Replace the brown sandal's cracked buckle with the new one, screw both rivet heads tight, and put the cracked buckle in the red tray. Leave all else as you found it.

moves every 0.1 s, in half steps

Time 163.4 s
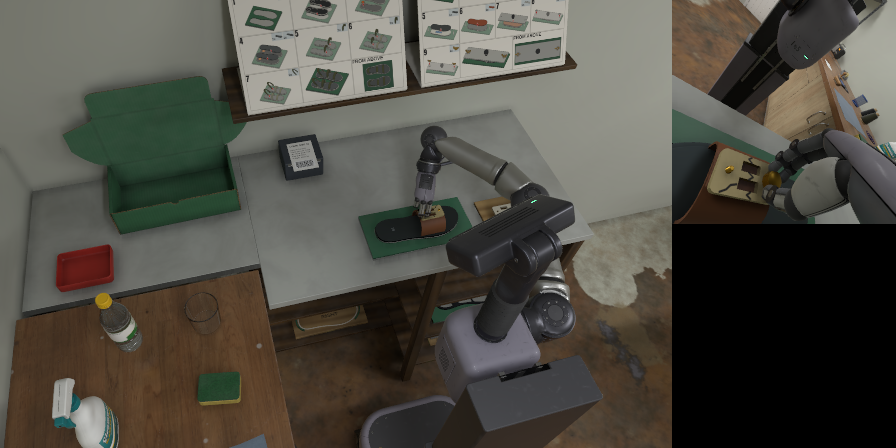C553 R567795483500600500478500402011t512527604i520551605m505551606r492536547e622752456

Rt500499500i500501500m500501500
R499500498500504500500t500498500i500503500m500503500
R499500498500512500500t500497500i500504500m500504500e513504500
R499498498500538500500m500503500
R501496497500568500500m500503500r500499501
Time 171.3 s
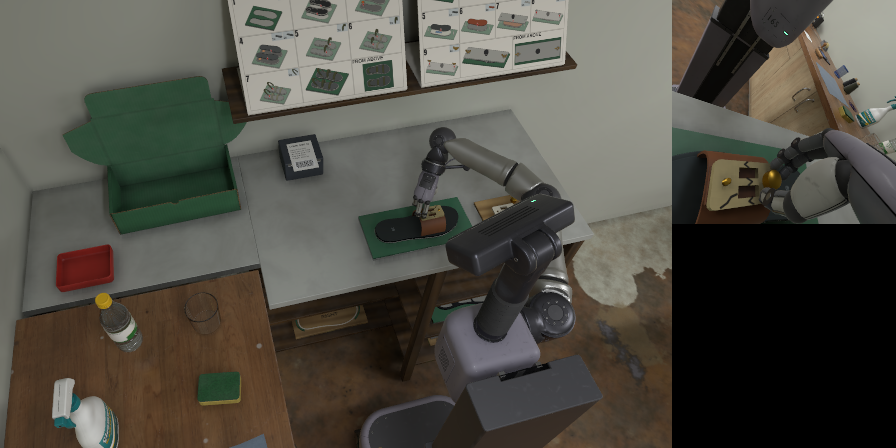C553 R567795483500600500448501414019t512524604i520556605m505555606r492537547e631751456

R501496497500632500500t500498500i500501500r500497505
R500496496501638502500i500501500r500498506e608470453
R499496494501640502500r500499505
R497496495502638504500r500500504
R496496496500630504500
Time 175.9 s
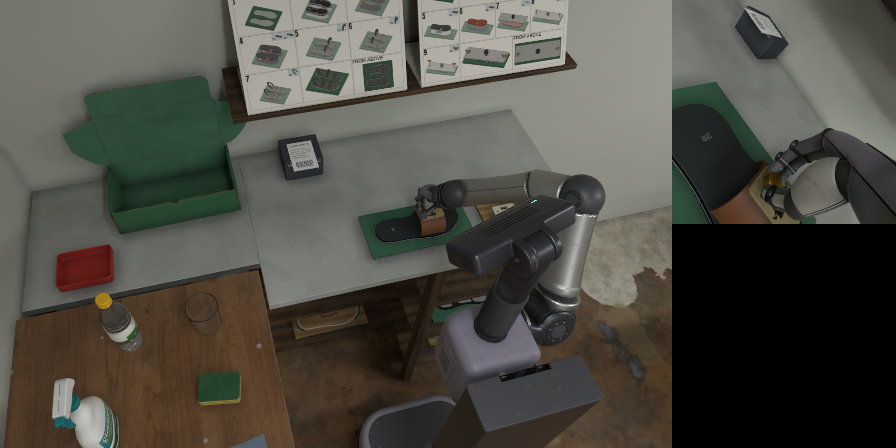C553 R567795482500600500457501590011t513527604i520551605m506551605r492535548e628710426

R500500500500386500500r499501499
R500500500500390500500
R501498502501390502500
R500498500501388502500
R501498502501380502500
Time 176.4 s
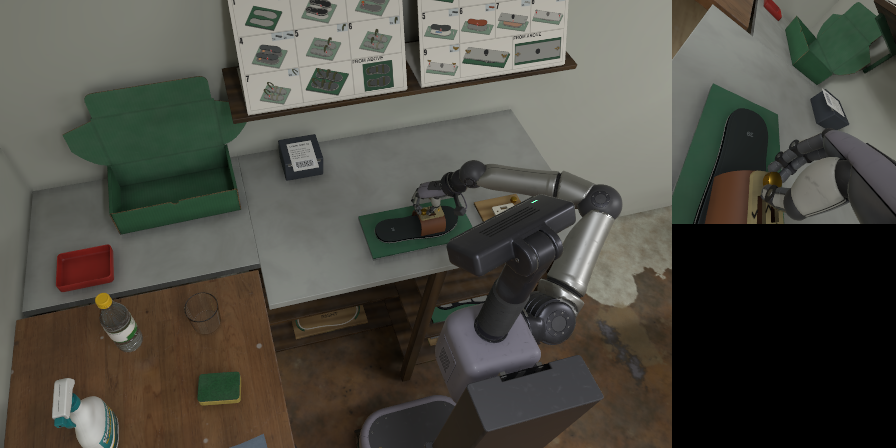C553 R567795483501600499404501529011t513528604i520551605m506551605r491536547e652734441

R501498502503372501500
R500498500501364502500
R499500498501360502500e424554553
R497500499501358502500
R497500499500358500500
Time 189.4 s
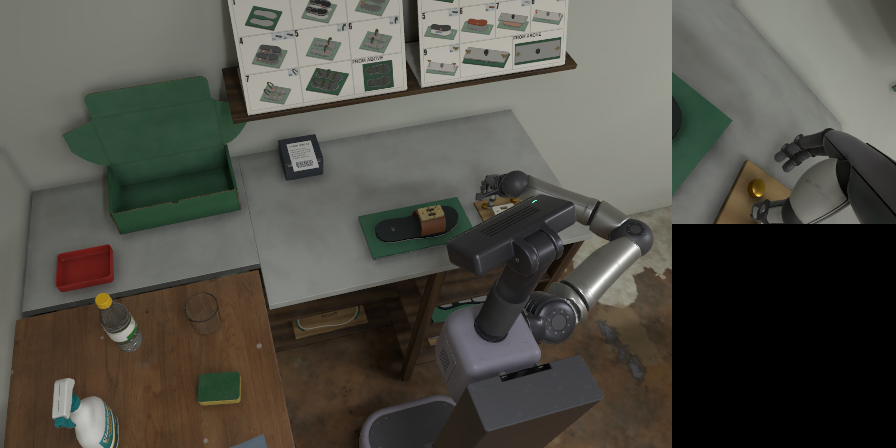C553 R617804503500600500496500600047t512509605i520569606m505569605r492535551e675752430

R458382478500486500500r500499504
R420408460500488500500r500499503e472456512
R387444444499488498500e457454526
R370476435499488498500
R368492436500486500500
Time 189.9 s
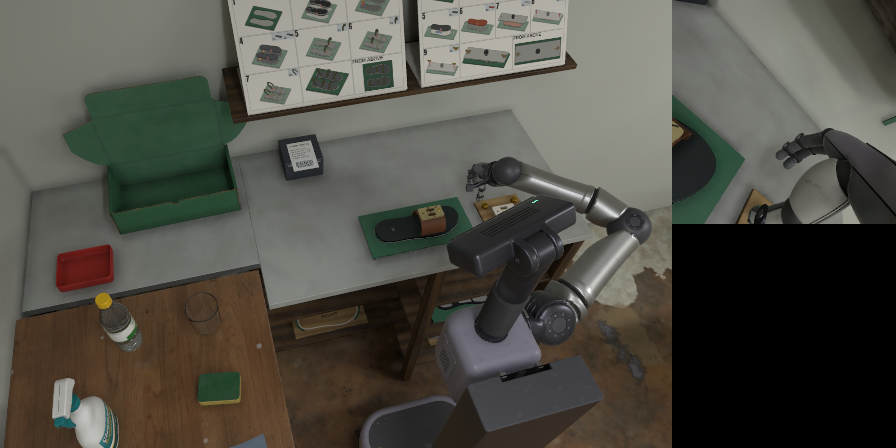C553 R600786495500600500487500599051t512507605i520571606m505571605r492534556e668742433

R379498440500486500500
R395500447500486500500
R415500455498488501500
R434500466498488501500e462486519
R454500476501490502500
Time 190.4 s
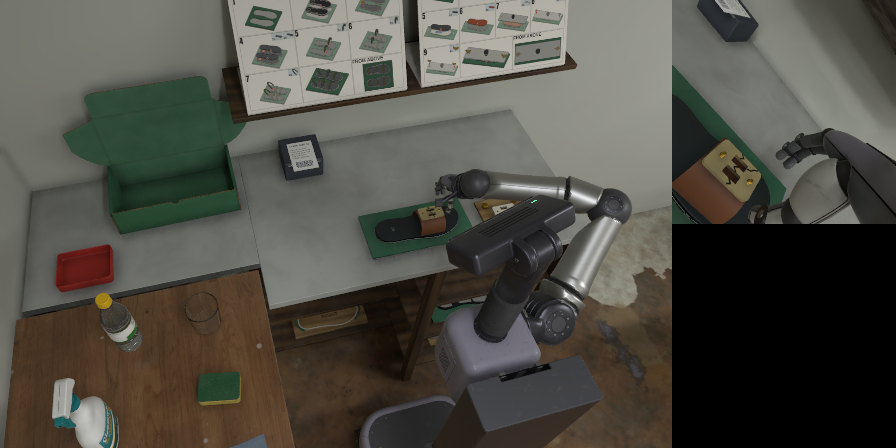C553 R579786484500600500477500597051t512507605i520571606m505571605r492534556e656734438

R471500486500492500500
hold
hold
hold
hold
R496506500t500501500i499500500m500499500
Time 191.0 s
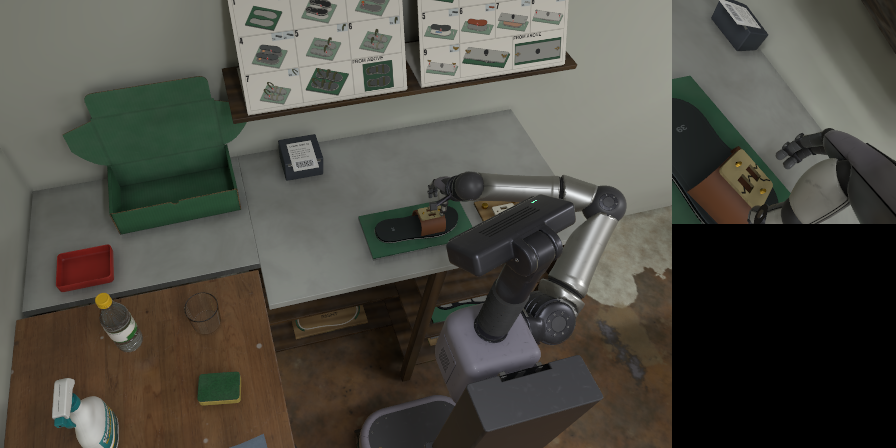C553 R575787483500600500474500597051t512507605i520571606m505571605r492534556e654734439

R492516502t501505500i499498500m500497500r500500499
R487532504t500502500m500498500r499500500
R486544507500498500500t500503500m500498500r500500499
R487546506t500499500m500500499r500500501
R491542504t500499500
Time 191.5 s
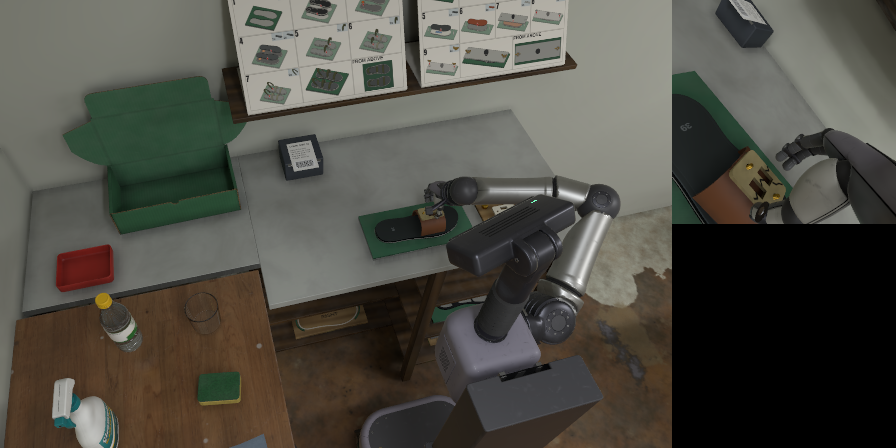C553 R573793484500600500473500596046t513510605i520569606m505569605r492534555e652735442

R496532500t500499500
R496520497m500500501
Rm500500501
R499504498
hold
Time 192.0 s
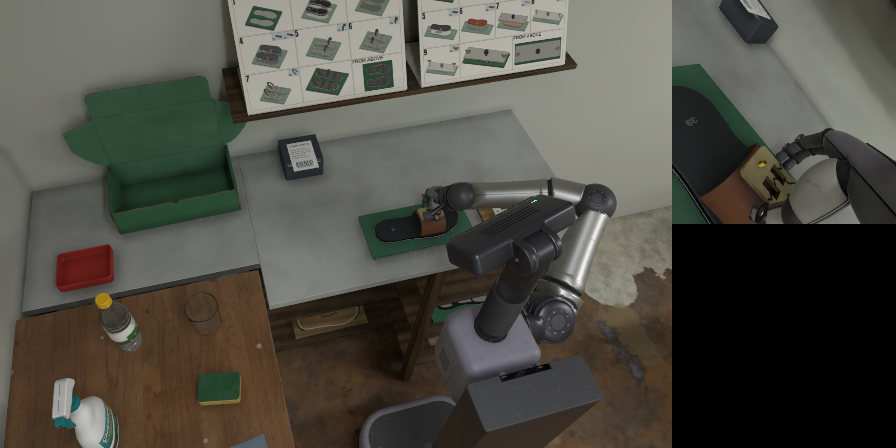C553 R573798484500600500473500596047t513509605i520569606m505569606r492534556e651736443

hold
hold
Rt500504500i500496500m500495500
Rt500510500i500490500
Rt500505500i500495500m500495500
Rt500504500i500494500m500494500
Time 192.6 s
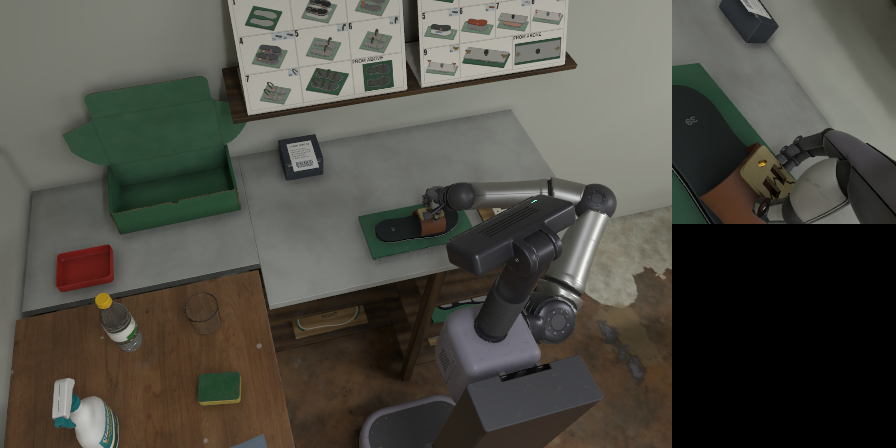C553 R573798484500600500473500596036t512515605i520563606m505564606r492534556e651736443

Ri500498499m500499499r500500499
Rt501506499i500496499m500498499r500500498
Rt501511498i500495499m500497499r500500497
Rt501512498i500494499m500496499
Rt501512498i499493499m500494499r500500498
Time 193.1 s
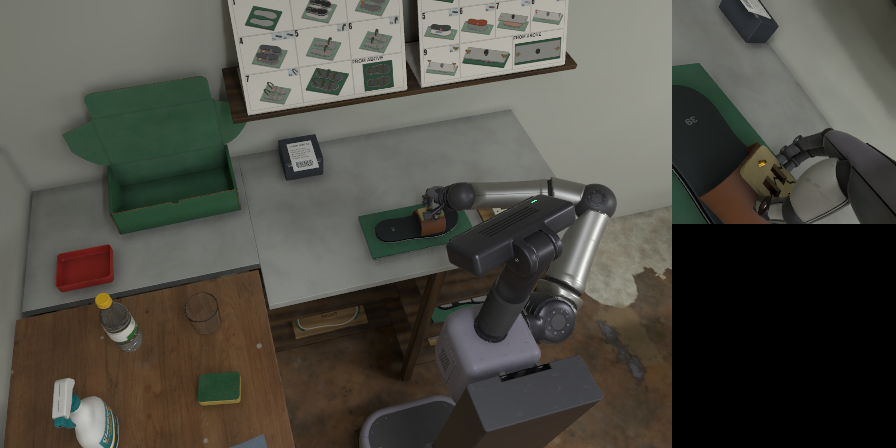C553 R573798484500600500473500596034t513516605i520562605m506563605r492534553e651736443

R497494499i499492499r500500498
R497488499r500500498
R497478499r500500498
R499470498
R504460498r500500498
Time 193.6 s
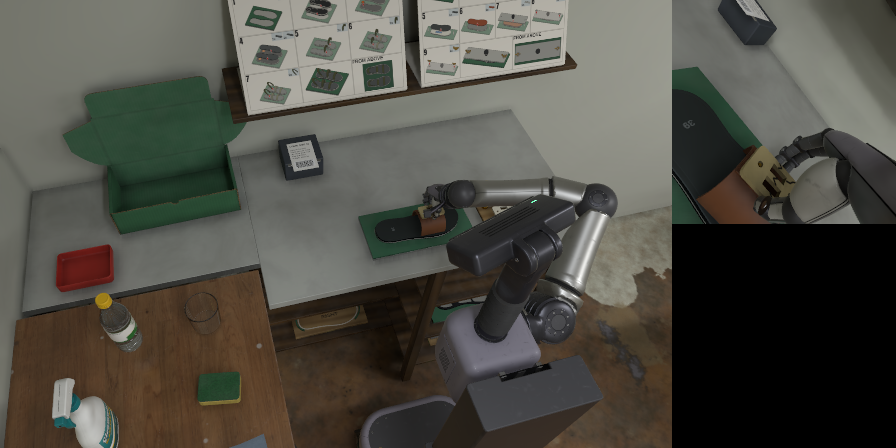C553 R573795484500600500473500596033t513516605i520562605m506562605r492534551e651735442

R511456499e516496488
R517462503
R518474505r500501498
hold
hold
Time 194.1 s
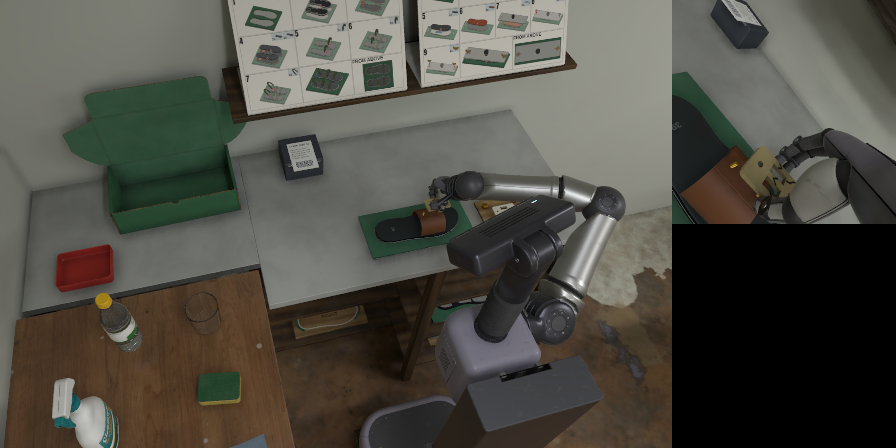C553 R576789485500600500473500596033t513516605i520562605m506562605r492535548e654735440

R499498498
Rr500501499
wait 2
R510500497
R523500497
R550500497
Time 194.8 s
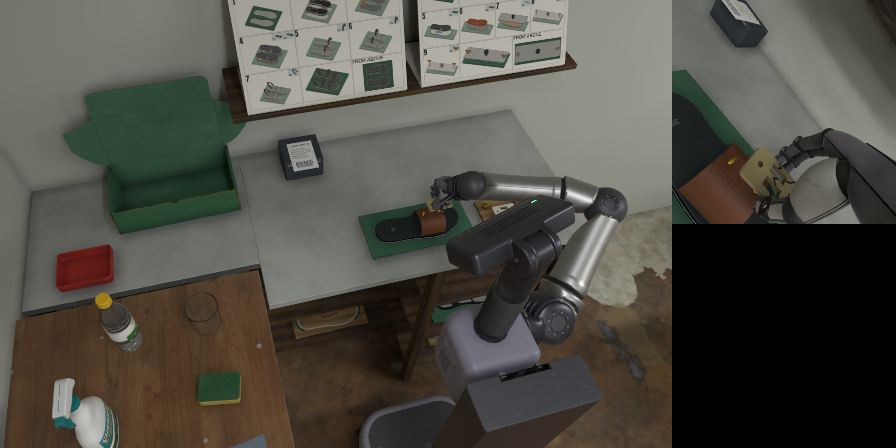C553 R578789485500600500473500596033t513516605i520562605m506562605r492536547e656735439

R577502498
R607502496499500503500
R624508494500502504500
R624522494499502507500
R611540494497502508500
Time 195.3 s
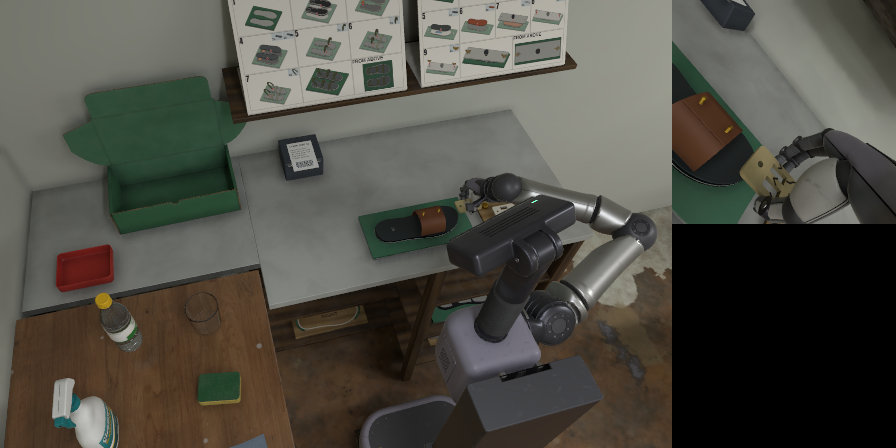C553 R600790485497600500474499597033t513516605i520562605m506562605r492536547e675747428

R579562497496502509500
R547578497496502511500
R521580498496502511500
R506574499496502511500
R500560500497502508500
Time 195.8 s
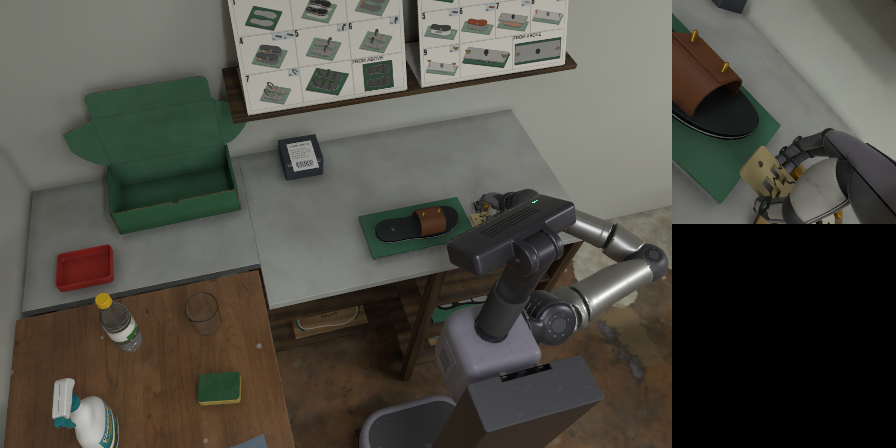C553 R611805484489599497475500597033t513516605i520562605m506562605r492536547e684761419

R500548500498502505500
R500534500
R500522500499502503500
hold
R497504499
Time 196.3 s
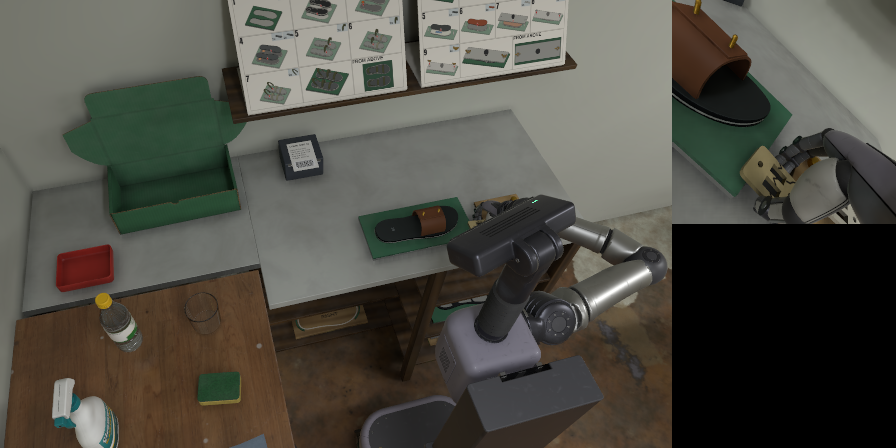C553 R611813484486599496476500597033t513516605i520562605m506562605r492536547e684763419

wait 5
R498498501
hold
hold
hold
Rt501509498i500495499m500496499
Rt500503500i500498500m500499500
Rt500499500i500501500m500501500
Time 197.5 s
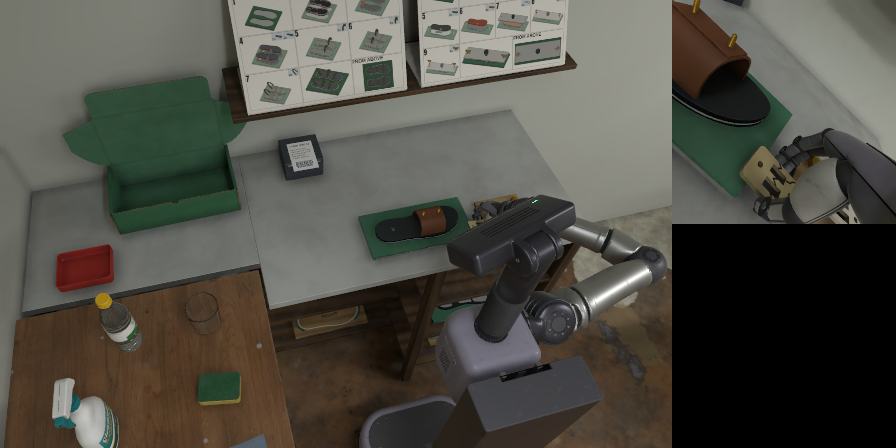C553 R611813484486599496476500597035t513515605i520562606m506563605r492536547e684763419

R497496499500502500500t500498500i500502500m500502500
R497490499t500497500i500504500m500504500
R500478500t500496500i500505500m500505500
R512460505499500507500t500489500i500512500m500511500r500499504
R526444512498500514500t500483500i500517500m500517500
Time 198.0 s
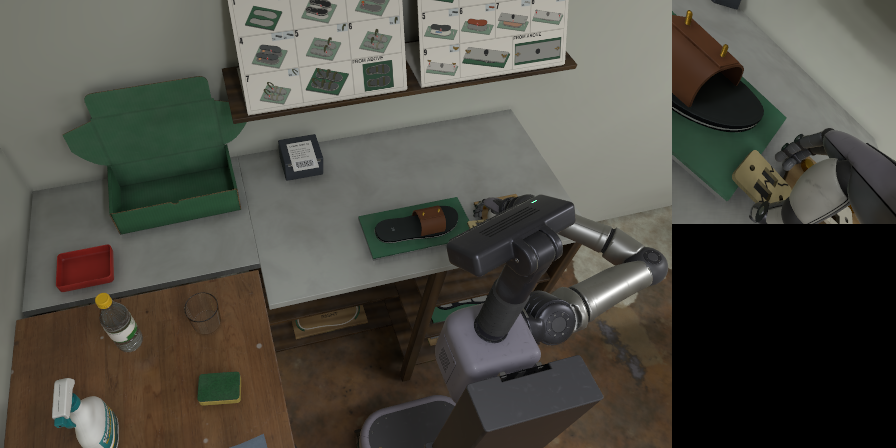C553 R612809485484599496477500597051t512507605i520571606m506571606r492535549e684763418

R553444525495498525500r500499504
R579456537492498533500r500499505
R590472542490496538500
R588486543491498540500r500499504
R574494537491498540500r500500502
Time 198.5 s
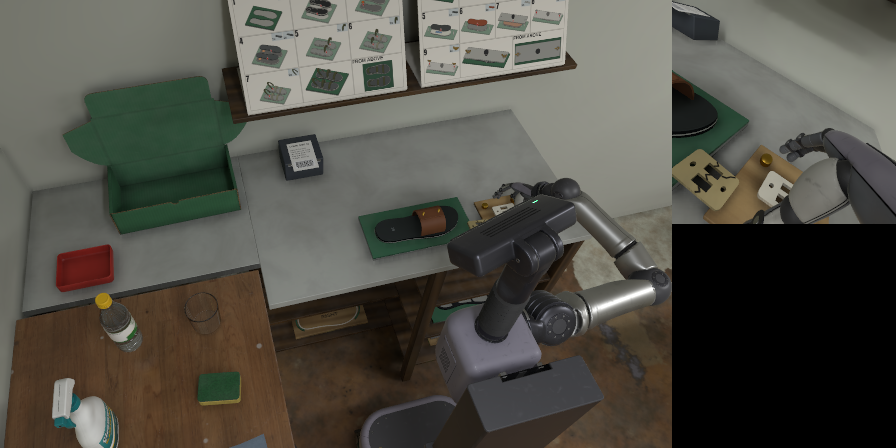C553 R628801493459591489475500597075t512495605i520582606m506583605r492534555e688771410

R560500531490498538500
R542500522492498533500
R529500514495498525500
R514500506496500515500
R505498502499500507500
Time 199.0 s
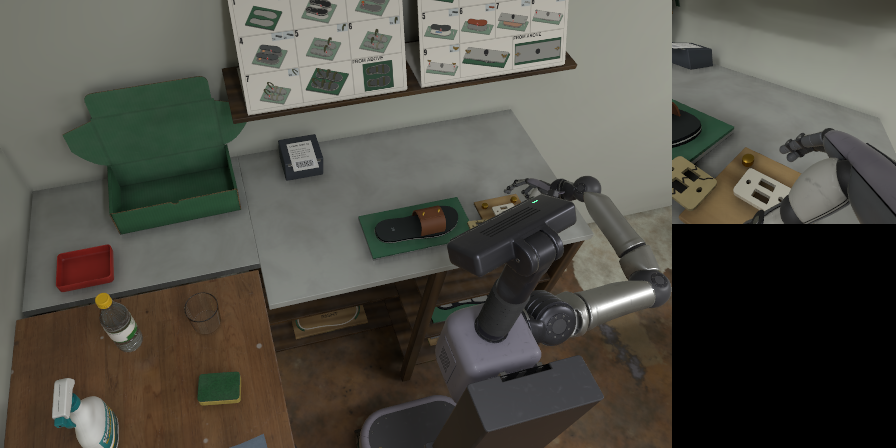C553 R635801497442580484474500597075t512495605i520582606m506583605r492534556e688773410

hold
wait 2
R497500499i499501500m499499500
Rt500499500i498503500m499488499
Rt500497499i495504499m498466486
Rt500495499i494505499m499459470
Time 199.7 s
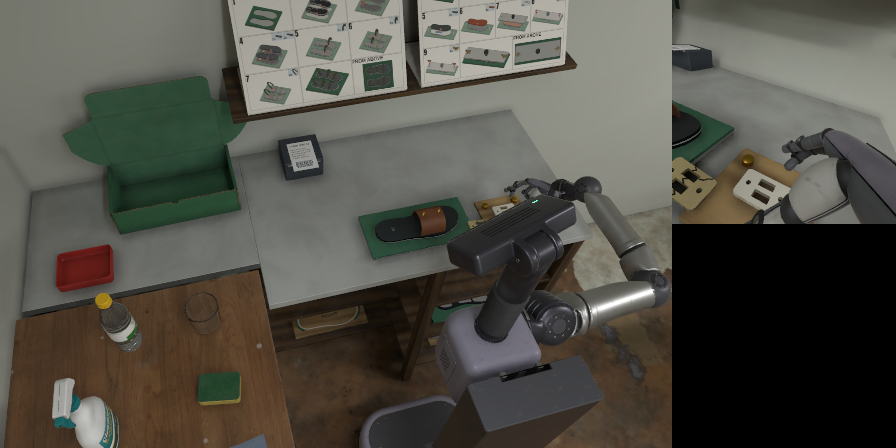C553 R635801497442580485474500597067t512493604i517586605m504560599r492534556e688773410

Ri495503499m501468461
Rm501485470
hold
hold
hold
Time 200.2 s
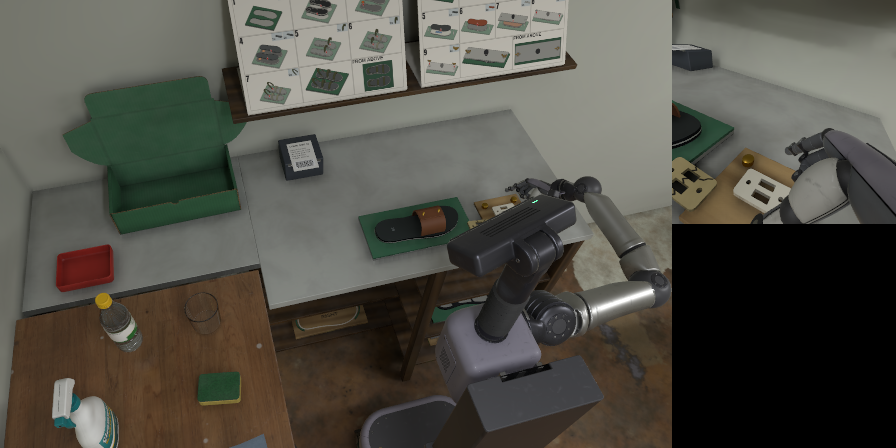C553 R635801497442580485474500597059t512490603i513587604m505536563r492534556e688773410

R494506501t500510501i499493501
R488516504t500516501i499488501
R481530507i499488501
R479542511t500510500i500493499
R482546509t500505500i500495499
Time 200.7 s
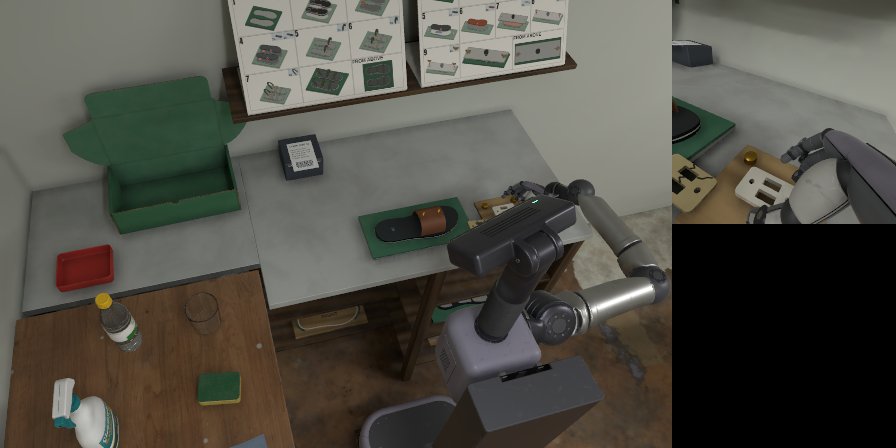C553 R632806498442580484474500597036t512506605i512573606m505536563r492534556e687771411

R489544505t500506500i501500500m500500499
R495532503t500501500i500499500
R497520499t500502500i500498500
Rt500505500i500492500m500500498r500500498
Rt501500500i500501500m500500501r499500500
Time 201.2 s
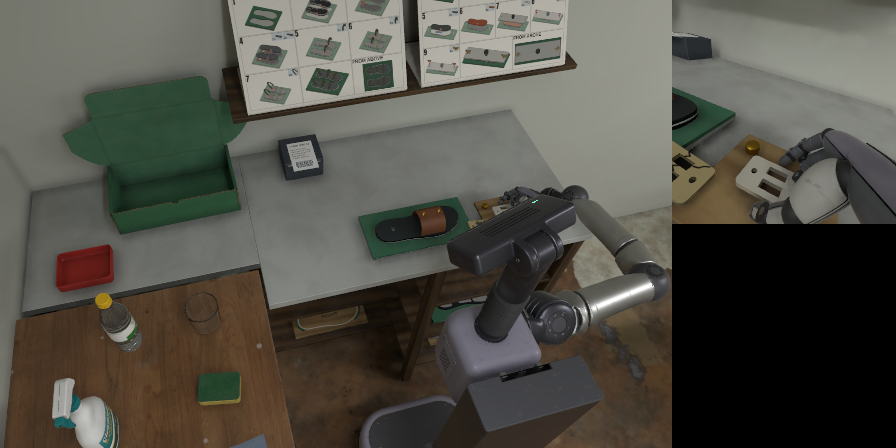C553 R632812498442580485474500597028t513511605i513568606m505536561r492534555e687770413

Rt500498500i500500499m500500501r500500501
Ri500502500r500500501
hold
hold
Rt500509500i500491500
Rt500503500i500498500
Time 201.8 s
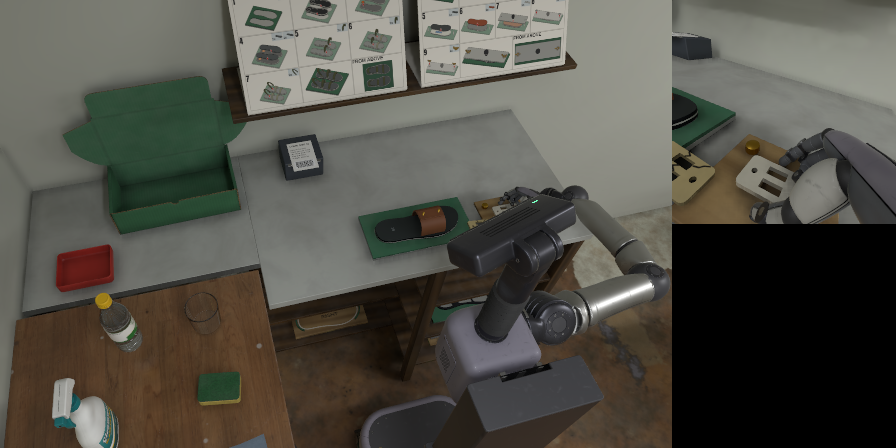C553 R632812498442580485474500597027t513512605i513566606m505536563r492534556e687770413

Rt501508499i501493499m500500498r500500498
Rt500504500i500495500m501500500r500500499
Rm501500500r500500501
Rt499500500i500499500m500500501r500500501
Rt500505499i500494499m500500499r500500499
Rt501511498i501490498m500500497r500500497
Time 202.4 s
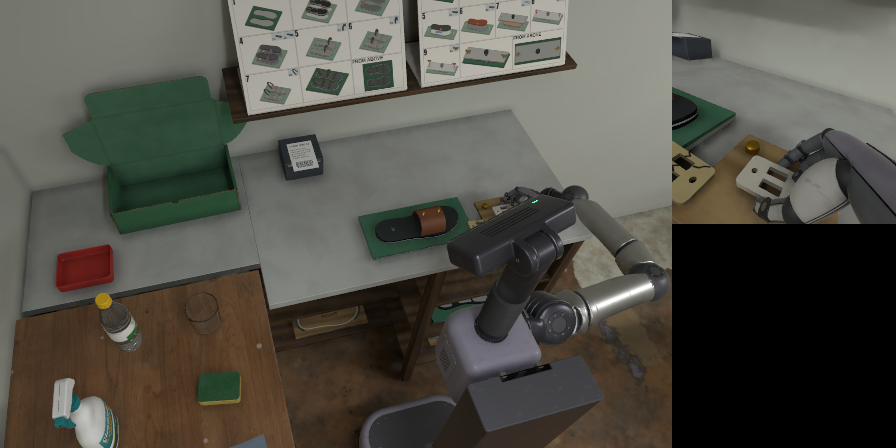C553 R632812498442580485474500597021t512515604i513563605m506536562r492534555e687770413

Rt501513498i501488498
Rt501514497i502487497m500500497r500500498
R497496499i502486497m500500497r500500498
R497490499r500500498
R497474499m500500497r500500498
R499458498
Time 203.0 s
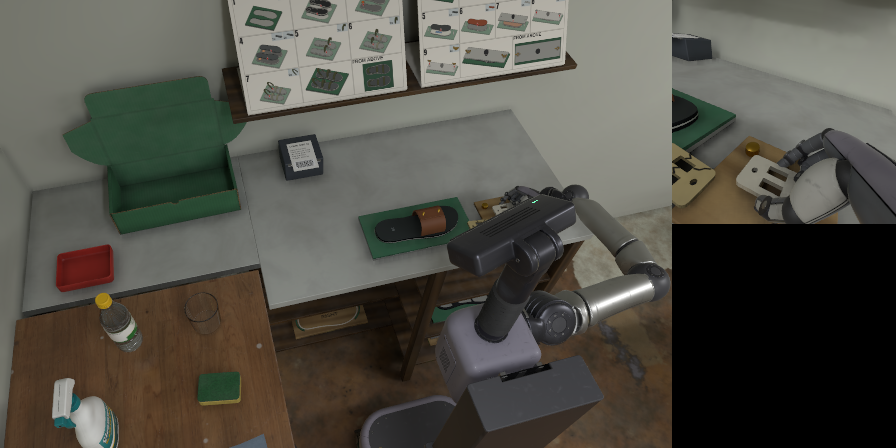C553 R631811498442580485474500597020t513517604i513562605m506537557r492534551e687771412

R497438499m500500497r500500498
R490418498
R465414493
R429426484m500501499r500501498
R394450475
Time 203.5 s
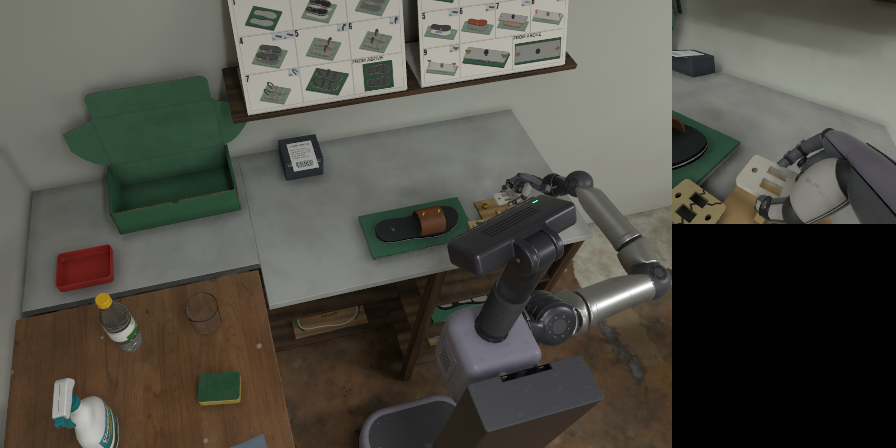C553 R627796497442580485474500597020t513517604i513562605m506537554r492534549e687769413

R371472470
R369488469
R378498471500498500500m500500499r500501499
R396500476e475460539
R417500481e477468534
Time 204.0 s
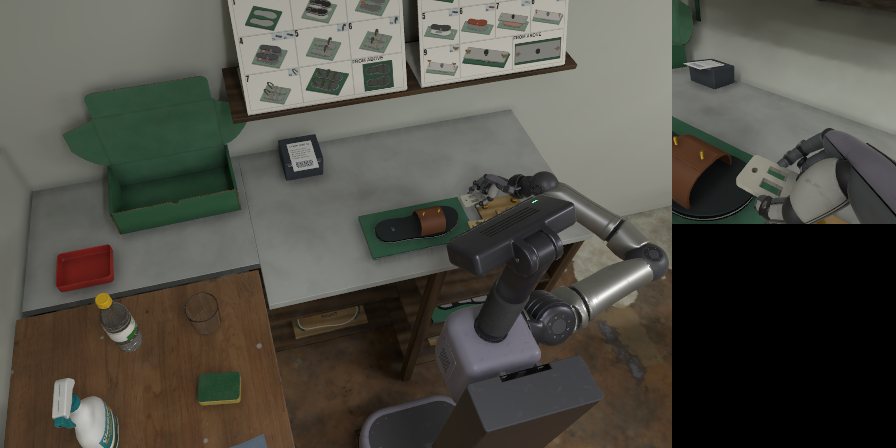C553 R601792492442580484474500596020t513517604i513562605m506537553r492536547e683759420

R437500485
R456498488
R474498493
R487498495
hold
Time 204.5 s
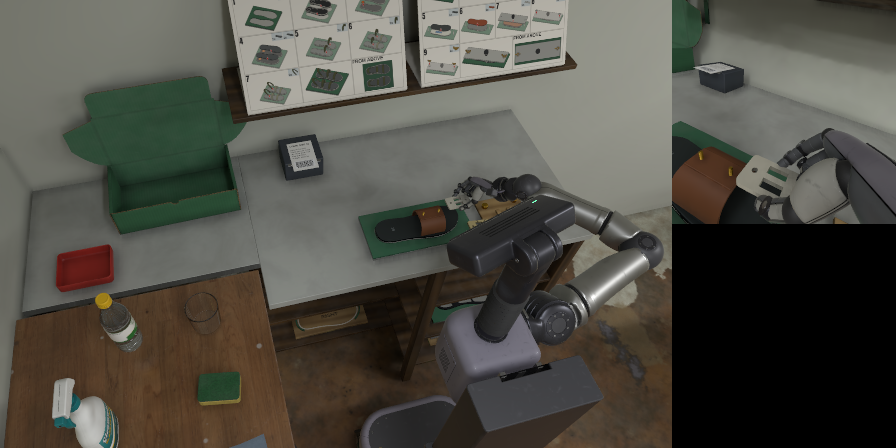C553 R592792490442580484474500596020t513517604i513562605m506537552r492536547e680755424

hold
hold
R487498497
R474498493
R454500487500502500500
R437500482
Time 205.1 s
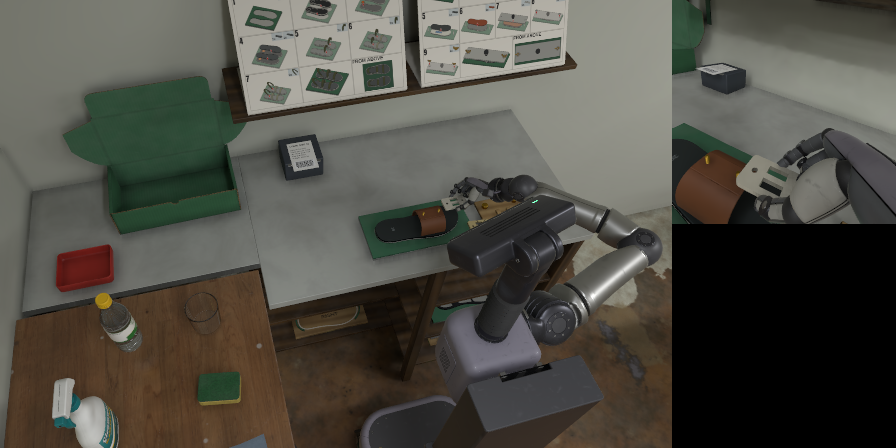C553 R588792489442580484474500597020t513517604i513562605m506537552r492536547e678753426

R429498479502502499500
R431498478502502499500e464466531
R442502482502502499500
R455508486
R471510492500502500500
